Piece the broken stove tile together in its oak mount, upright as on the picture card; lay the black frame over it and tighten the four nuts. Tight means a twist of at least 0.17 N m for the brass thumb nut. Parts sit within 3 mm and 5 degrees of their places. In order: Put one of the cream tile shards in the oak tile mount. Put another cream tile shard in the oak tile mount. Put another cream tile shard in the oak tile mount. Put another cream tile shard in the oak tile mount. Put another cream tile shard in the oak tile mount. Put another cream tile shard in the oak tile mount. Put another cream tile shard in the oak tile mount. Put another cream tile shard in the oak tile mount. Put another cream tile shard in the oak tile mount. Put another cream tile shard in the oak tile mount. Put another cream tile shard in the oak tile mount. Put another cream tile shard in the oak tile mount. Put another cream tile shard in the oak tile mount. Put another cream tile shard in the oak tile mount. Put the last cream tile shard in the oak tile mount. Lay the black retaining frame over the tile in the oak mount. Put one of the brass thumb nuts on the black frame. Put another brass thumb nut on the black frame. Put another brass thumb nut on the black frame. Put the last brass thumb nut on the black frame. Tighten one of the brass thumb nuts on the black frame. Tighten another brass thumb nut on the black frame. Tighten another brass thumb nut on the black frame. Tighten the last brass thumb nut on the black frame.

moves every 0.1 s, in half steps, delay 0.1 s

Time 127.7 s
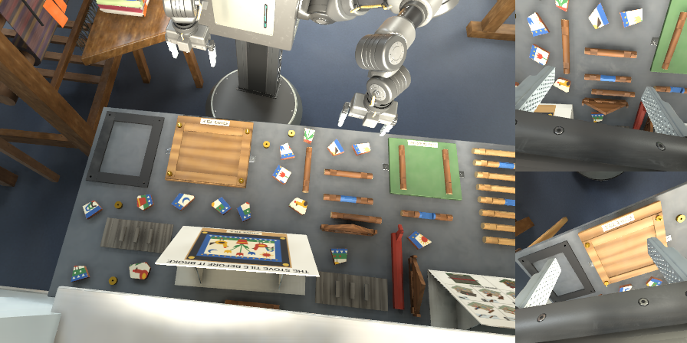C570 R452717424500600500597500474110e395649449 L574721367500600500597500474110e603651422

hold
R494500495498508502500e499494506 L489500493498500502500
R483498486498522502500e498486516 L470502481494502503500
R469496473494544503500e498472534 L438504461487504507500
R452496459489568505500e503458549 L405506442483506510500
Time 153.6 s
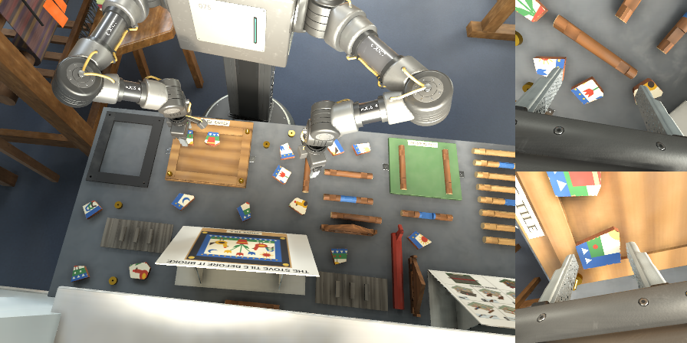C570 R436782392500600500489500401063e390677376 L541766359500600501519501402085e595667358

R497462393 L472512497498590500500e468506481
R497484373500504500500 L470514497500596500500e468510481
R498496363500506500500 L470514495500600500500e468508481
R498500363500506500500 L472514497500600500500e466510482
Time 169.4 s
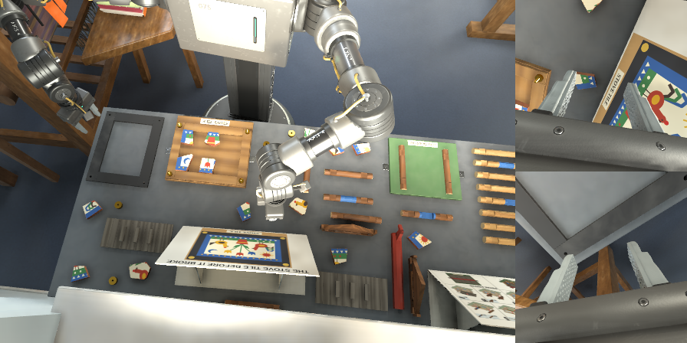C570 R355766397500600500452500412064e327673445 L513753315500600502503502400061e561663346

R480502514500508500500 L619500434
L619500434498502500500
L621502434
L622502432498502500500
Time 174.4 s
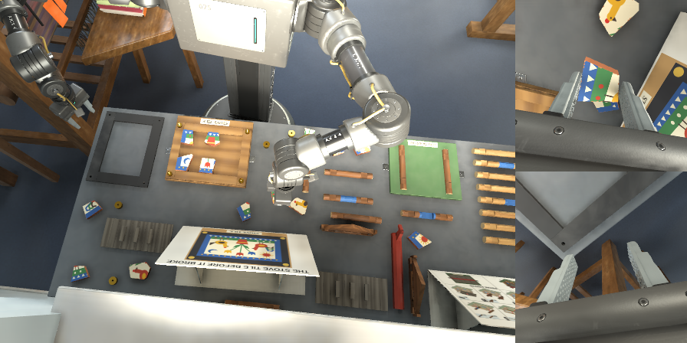C570 R350766400500600500447500415064e326675451 L514765333497600503495503400048e570672346

L391502597e405508482
L391500597504502502500e397502487
L391500597504502502500e390506493
L391500597504504502500e383508500
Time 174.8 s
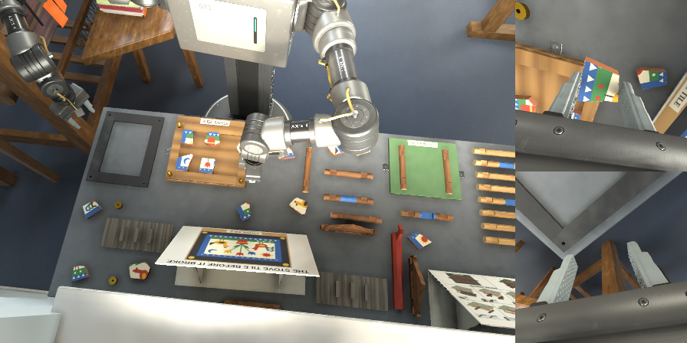C570 R350766400500600500447500415064e326674451 L493766352496600505493504400048e552674343

L394500596e381510506
L394500596502502504500e380506516
L394500596504502504500
L396500594
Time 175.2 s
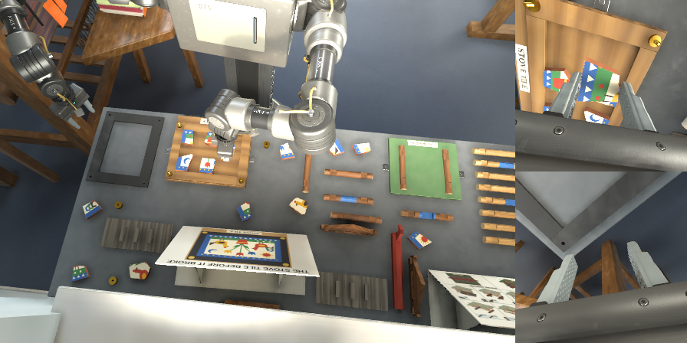C570 R350766400500600500447500415064e326674451 L472766371494600506491506401048e528675344

L403504586502502502500
L422520570502502502500
L445536551502502502500
L469554529
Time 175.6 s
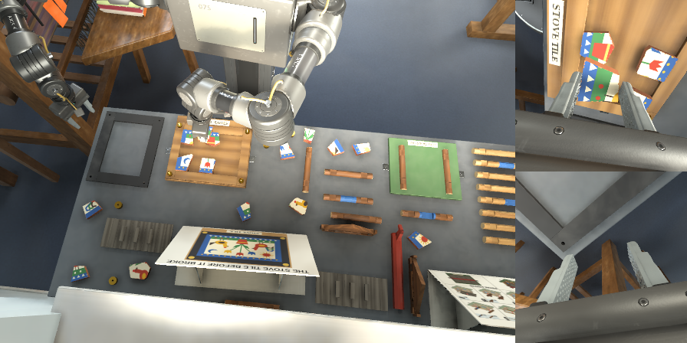C570 R350766400500600500447500415064e326675451 L453767388493599508490507401048e505678351

L484564514
L493558507
L495544506
L498524504
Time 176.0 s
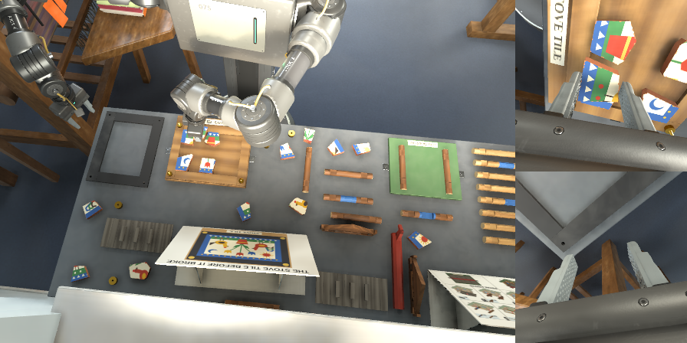C570 R350766400500600500447500415064e326675451 L448779393493599509489508401048e499688354

hold
hold
hold
L502500498
L500502498
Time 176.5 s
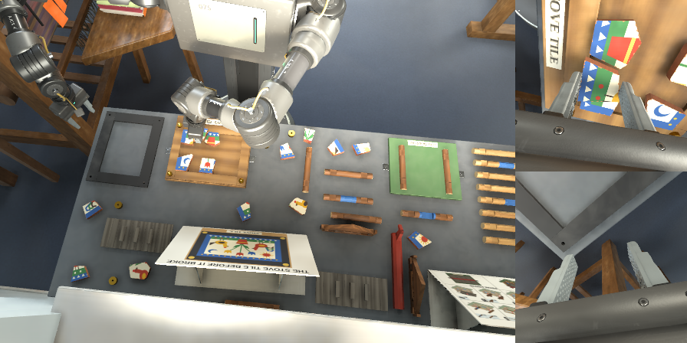C570 R350766400500600500447500415064e326675451 L448782393492599508489508401048e499691355

L500506500
L500510500
L500508498
L500504496
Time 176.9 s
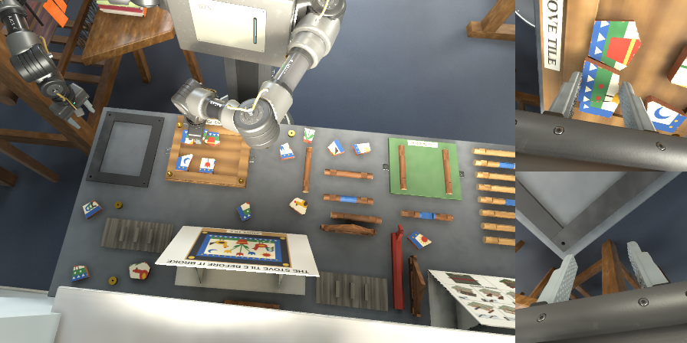C570 R350766400500600500447500415064e326675451 L448783393492599508489508401048e499692355

L501502494498500498500
L500504498493500493500
L500506500489500491500
L500506500489500491500
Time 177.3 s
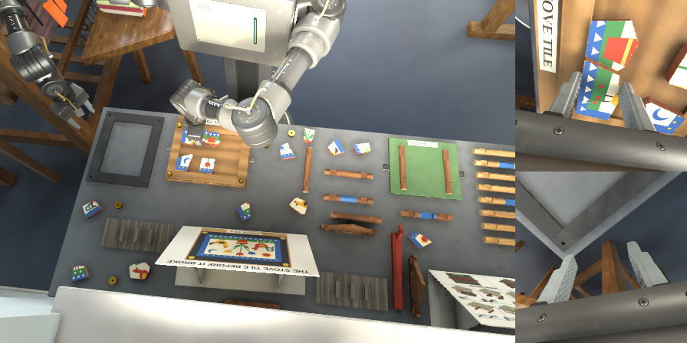C570 R350766400500600500447500415064e326675451 L448784392495600506490505401048e497692356

L500506500491500493500
L500508500495500493500
L500508500
L500506502
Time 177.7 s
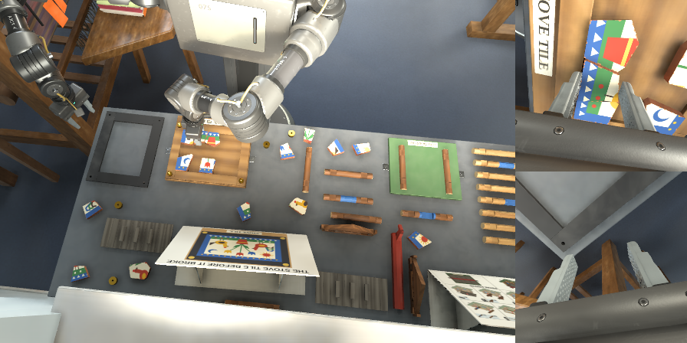C570 R350766400500600500447500415064e326675451 L447786392500600500490500401048e492691359

L500506502
L500506502
L500504502500500500514
L502502500500500500507
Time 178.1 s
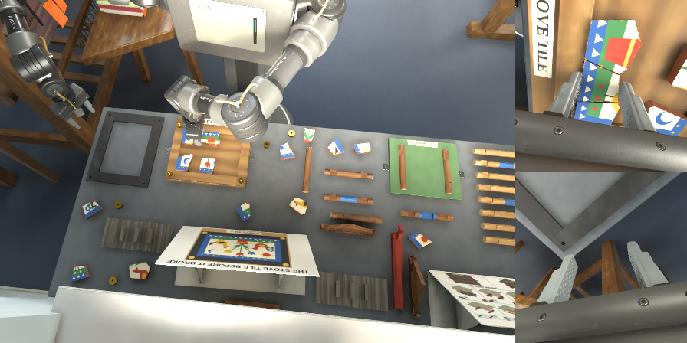C570 R350766400500600500447500415064e326675451 L447787392500600500490500401048e491692360

hold
hold
L500500500
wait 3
L500480500
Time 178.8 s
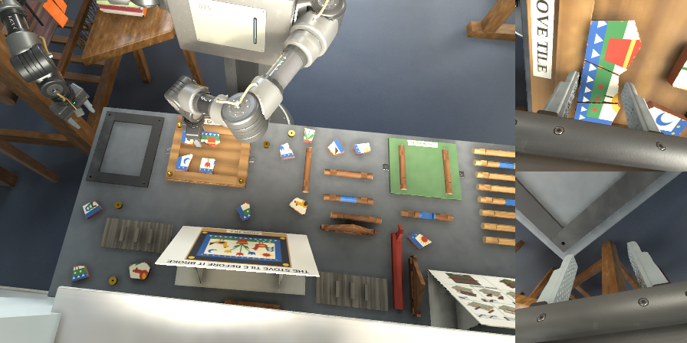C570 R350766400500600500447500415064e326675451 L447787392500600500490500401055e491693360

L504460498500506500505
L524444482500528500500
L550444467500552500500
L569460451500574500500
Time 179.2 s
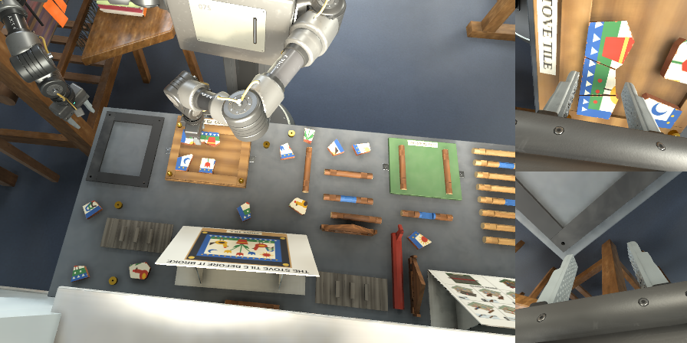C570 R350766400500600500447500415064e326675451 L449781391500600500483500402059e493687358

L580484442500588500500
L587498439500594500500
L587500439500596500500
L587500439500596500500
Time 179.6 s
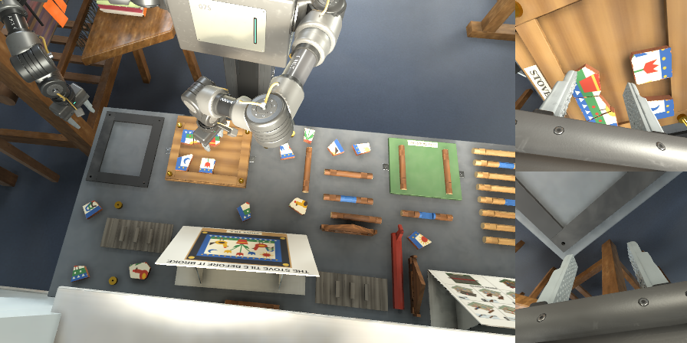C570 R350766400500600500447500415064e326675451 L464776381500600500433500426060e509680350

L587500439500598500500e593476475
L587500439500596500500
L587498439500596500500
L587500441500596500500
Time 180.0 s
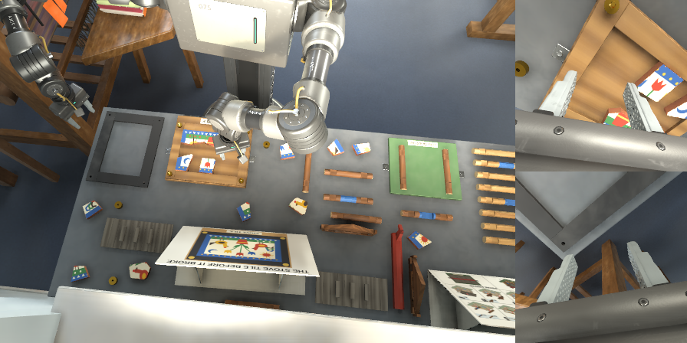C570 R350766400500600500447500415064e326674451 L481776368500600500401500483060e527676344

L587500439500596500500
L587500439500598500500e590480501
L587500439500596500500
L585498438498596500500
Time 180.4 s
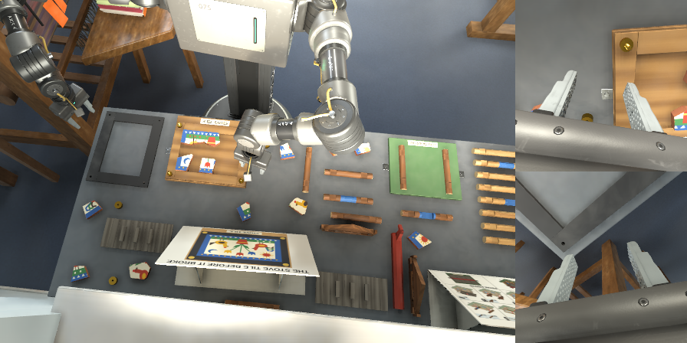C570 R350766400500600500447500415064e326674451 L498776356500600500412500547060e547673343

L585500440498596500500e589498511
L587500439500598500500e587506515
L587500439500598500500e593516518
L587500439500596500500e582514521
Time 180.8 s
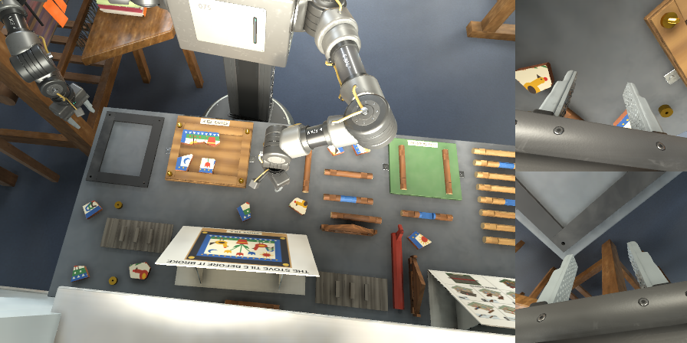C570 R350766400500600499447500415064e326674451 L515776344500600500459500591060e565671345

L582500442498592500500
L576502448498584498500e558506520
L561504456498570500500e547514517
L539518474500546500500e527522509
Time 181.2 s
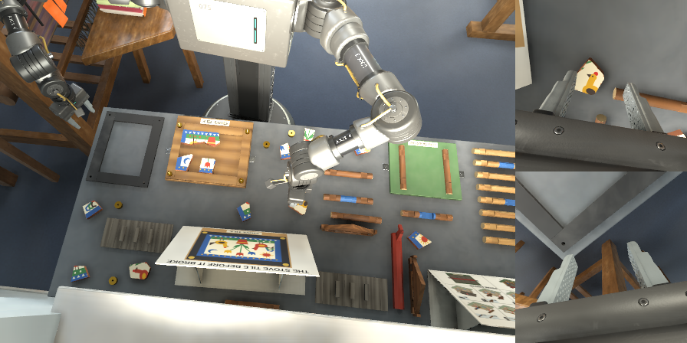C570 R350766400500600500447500415064e326674451 L531776332500600500520500598060e580673349

L517526488500522500500
L504520496
hold
hold
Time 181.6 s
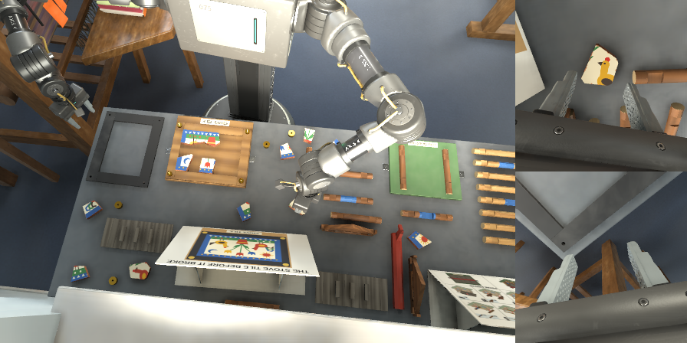C570 R350766400500600500447500415064e326675451 L536780328500600500540500592060e583677350

hold
L500512500
L498528500500502500500
L498542500e496540496
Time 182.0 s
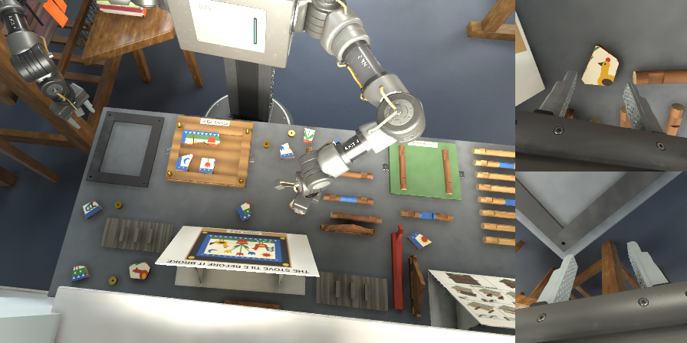C570 R350766400500600500447500415064e326675451 L536780328500600500540500592060e583677350

L498548500e500548496
L500544500e498540496
L502532500e496526496
L502518500
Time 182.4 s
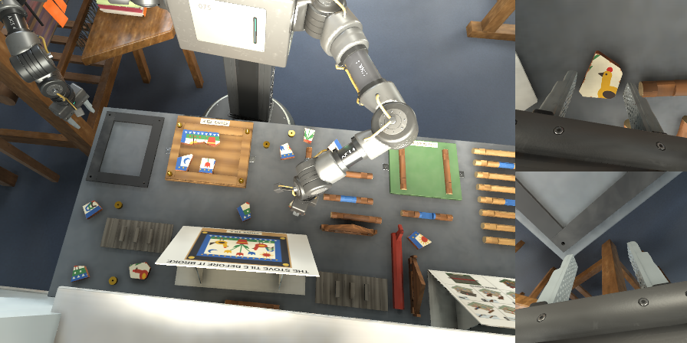C570 R350766400500600500447500415064e326674451 L536789328500600500541500591060e582685349

hold
hold
L500500502500500500478
hold
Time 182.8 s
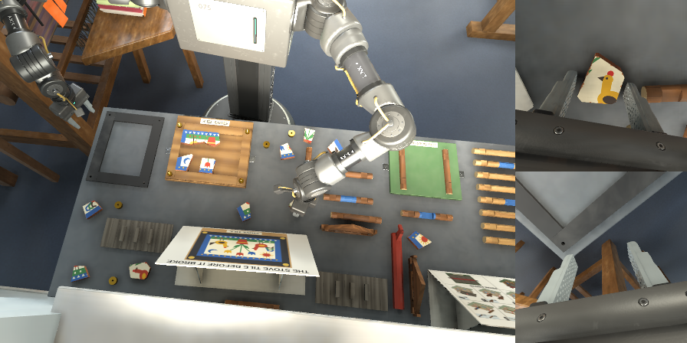C570 R350766400500600500447500415064e326674451 L536791328500600500541500591060e582687349

hold
hold
hold
hold
L500480500
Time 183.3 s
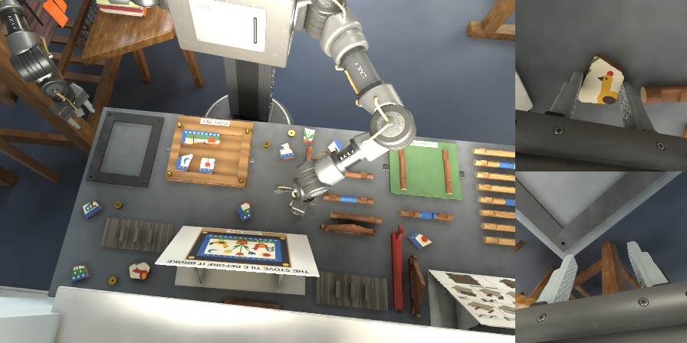C570 R350766400500600500447500415064e326674451 L536791328500600500541500591046e582687349

L498456502500498500500
L485424509500490500500
L466408521500478500500
L432424539498456500500
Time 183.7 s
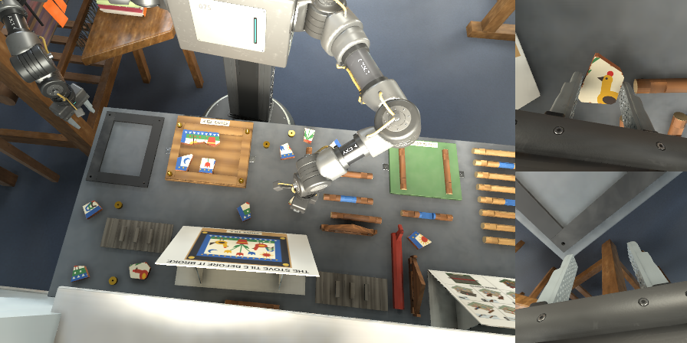C570 R350766400500600500447500415064e326674451 L534781329499600500537501593046e583682349

L402456556498438502500
L385484566498426502500
L382496568498424502500e394508471
L380500572496422504500e382510474
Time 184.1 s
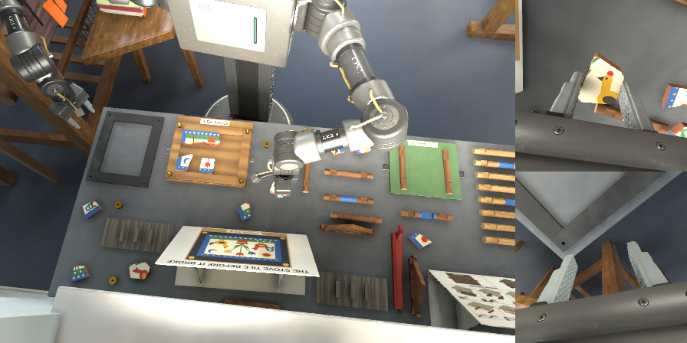C570 R350766400500600500447500415064e326674451 L515773340499600497495502600046e573678346

L380500572495422506500e373504481
L378498572497420506500e360488490
L382500570497422506500e359490500
L382498570497422508500e358498511
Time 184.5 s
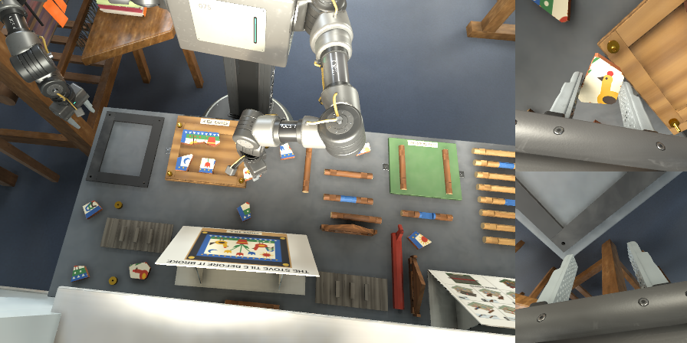C570 R350766400500600500447500415064e326674451 L492773355499600494445504583046e548678342

L382498570497422508500e359490522
L382498570499422508500e360488532
L382500570499422508500e365500540
L389502567497426508500
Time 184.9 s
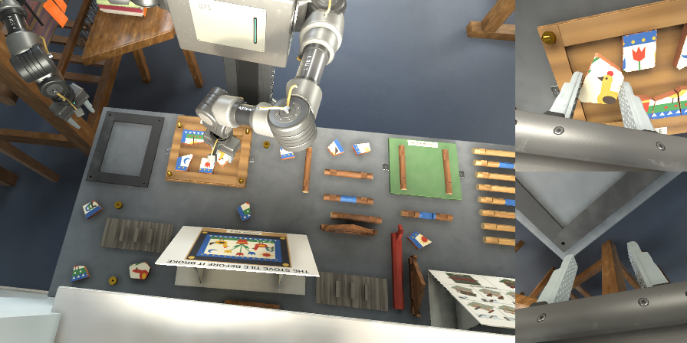C570 R350766400500600500447500415064e326674451 L468773369498600492410501543046e519676346

L397504560497432508500
L421518544497446508500
L445534528499464506500
L473540511500482504500
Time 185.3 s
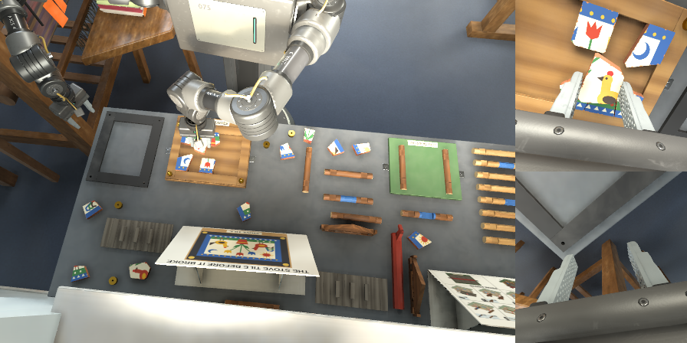C570 R350766400500600499447500415064e326675451 L449776380497599489400497503046e498681355

L490536501
L500522498
L502508500500500500500
L500500500
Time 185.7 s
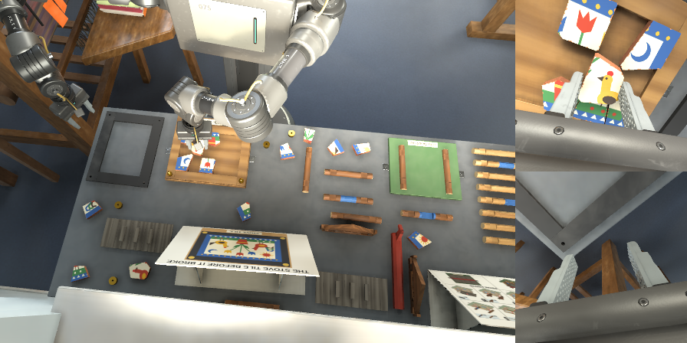C570 R350766400500600500447500415064e326675451 L447782380497599489400496497046e494687357

hold
hold
L500500500
L500502500
L500506500
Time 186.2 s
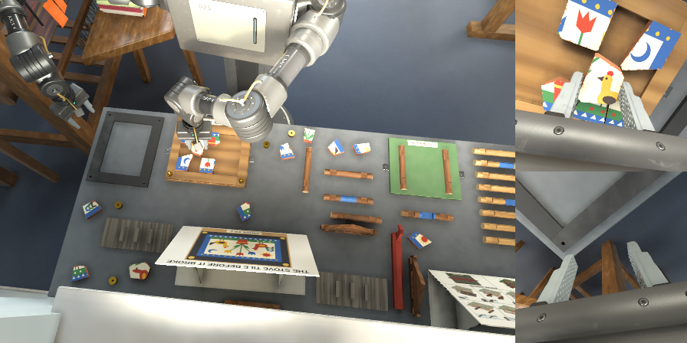C570 R350766400500600500447500415064e326675451 L447782380497599489400496497046e494687357

L500508500
L500508500
L500506502
L502504502502500498500
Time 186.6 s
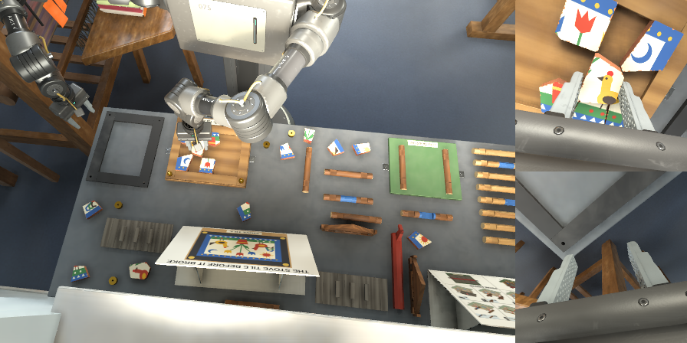C570 R350766400500600500447500415064e326675451 L447783380497599489400496497046e494688358

L500504502508500497500
L500506500512500497500
L500506498514500497500
L500506498512500497500
